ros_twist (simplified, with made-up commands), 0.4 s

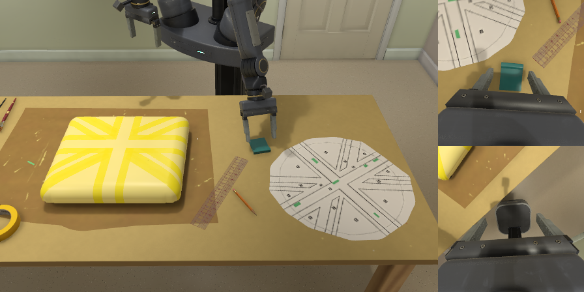R 415 2 988, 0 0 -100, 0 -100 0, 110. L 442 504 803, 36 39 -85, 74 -67 0, 76. Camera 1275 929 1626, -60 -42 -68, -58 82 0

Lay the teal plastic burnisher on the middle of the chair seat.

right_twist: {linear: {x: 0.000, y: 0.000, z: 0.000}, angular: {x: 0.00, y: 0.00, z: 0.00}}
right_gripper: {position: 0.110}
left_twist: {linear: {x: 0.024, y: 0.016, z: -0.036}, angular: {x: 0.00, y: 0.00, z: -0.02}}
left_gripper: {position: 0.076}
